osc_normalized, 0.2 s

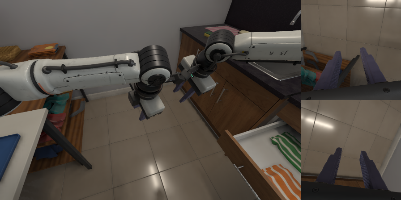R 525 -207 896, 35 12 -93, 88 30 37, 41. L 462 -28 896, 35 13 -93, -88 -30 -37, 42. Base. Head -10 45. Camera 150 -15 1266, 70 -12 -71, -17 -99 0

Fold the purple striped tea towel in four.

[0.001, 0.004, -0.001, 0.000, 0.000, 0.000, 0.36, -0.001, 0.002, -0.002, 0.000, 0.000, 0.000, 0.34, 0.101, 0.006, 0.122, 0.000, 0.000]
